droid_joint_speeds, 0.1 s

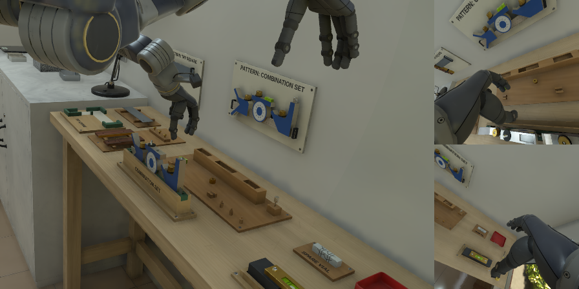R joints -27 107 55 109 -79 -113 -77, 411 -320 442, 0 0 -100, 100 0 0, 96, tips 15 -12 123, 21 106 124, 4 106 125, -13 107 122, -28 104 102. L joints 38 79 -103 107 38 -85 99, 488 148 150, 0 -1 -100, -92 -39 1, 51, tips 15 -13 125, 23 -78 126, 7 -81 125, -10 -41 66, -21 -39 60. Torso joints 693. Base. Camera -96 -799 534, 56 75 -34, 82 -56 12

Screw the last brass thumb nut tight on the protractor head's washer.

[0.00, 0.00, -0.01, 0.00, -0.01, -0.01, 0.00, 0.00, 0.000, 0.000, 0.000, 0.000, 0.000, 0.000, 0.000, 0.000, 0.000, 0.000, 0.000, 0.000, 0.000, 0.000, 0.000, -0.84, -0.10, 0.41, -1.20, 0.20, -0.39, 0.45, 0.67, 0.000, -0.033, 0.000, 0.000, 0.022, 0.000, 0.000, 0.035, 0.000, 0.000, 0.000, 0.000, 0.000, 0.000, 0.000, -0.001, 0.000, 0.000, 0.00]
